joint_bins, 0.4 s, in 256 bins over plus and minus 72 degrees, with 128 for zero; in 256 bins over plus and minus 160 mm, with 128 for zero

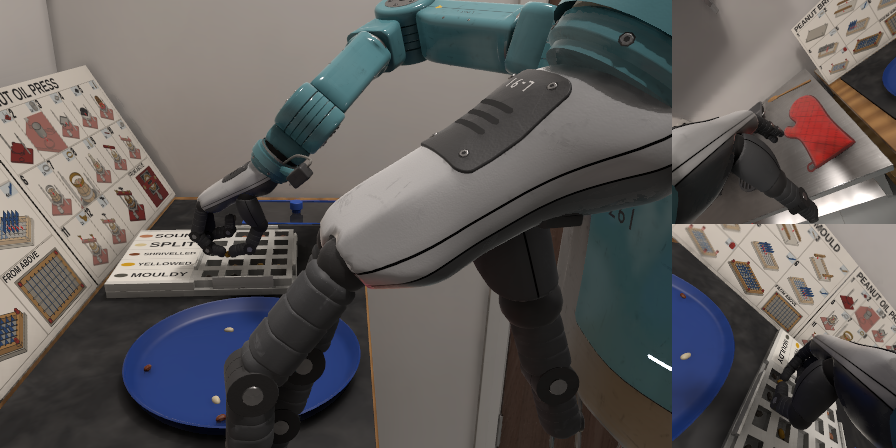R joints 112 69 -124 120 41 -60 86, 503 -348 57, 5 -1 -100, 96 -29 5, 0, tips 17 36 106, 19 54 107, 7 45 64. L joints 78 56 -41 132 66 -106 60, 446 244 237, 0 0 -100, -100 0 0, 96, tips 15 12 123, 21 -106 124, 4 -106 125. Torso joints 281. Base. Camera 517 422 391, -20 -92 -35, -98 21 0

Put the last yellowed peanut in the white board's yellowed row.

124 130 128 115 129 140 120 0 128 128 128 128 128 128 128 128 128 128 128 128 128 128 128 128 255 128 128 128 128 128 128 128 128 128 128 128 128 128
